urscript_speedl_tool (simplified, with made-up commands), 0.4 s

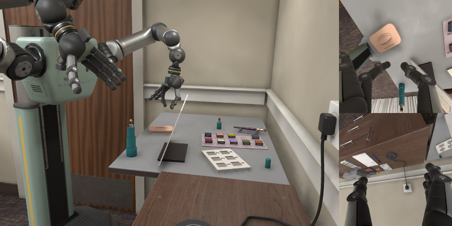R -180 106 708, 56 77 -30, 47 1 88, 126, tips 0 -75 145, 23 74 147, 0 74 147, -23 74 147. L -1 292 1307, -16 98 -7, 78 8 -61, 23, tips 0 21 145, 23 -100 131, 0 -19 147, -23 -99 133. Base. Camera 440, 0 25 97, 100 -1 0

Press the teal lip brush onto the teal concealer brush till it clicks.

right: speedl(in_tool([0.000, 0.000, 0.000, 0.00, 0.00, 0.00]), a=5)
right: rq_move(0)
right: set_thumb([0.000, 0.000, 0.000])
right: set_index([0.000, 0.000, 0.000])
right: set_middle([0.000, 0.000, 0.000])
right: set_ring([0.000, 0.000, 0.000])
left: speedl(in_tool([0.193, 0.125, -0.014, -0.01, 0.11, -0.01]), a=5)
left: rq_move(210)
left: set_thumb([0.000, 0.000, 0.000])
left: set_index([0.000, 0.000, 0.000])
left: set_middle([0.000, 0.000, 0.000])
left: set_ring([0.000, 0.000, 0.000])
set_base([0.000, 0.000, 0.000])
